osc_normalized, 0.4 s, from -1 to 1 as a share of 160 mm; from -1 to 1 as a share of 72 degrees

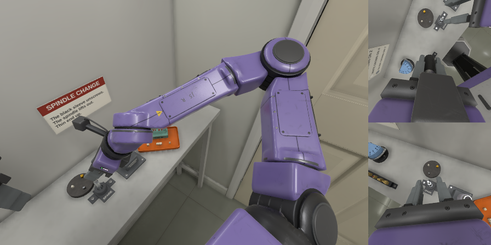R 456 -41 121, 45 48 -76, 73 -68 0, 36. L 407 89 228, 15 -9 -98, -82 -57 -7, 27. Base. Camera 112 -54 532, 54 -48 -69, -67 -75 0

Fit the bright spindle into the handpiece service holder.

[0.000, 0.004, -0.004, 0.000, 0.000, 0.000, 0.24, 0.000, 0.000, 0.000, 0.000, 0.000, 0.000, 1.00, 0.000, 0.000, 0.000]
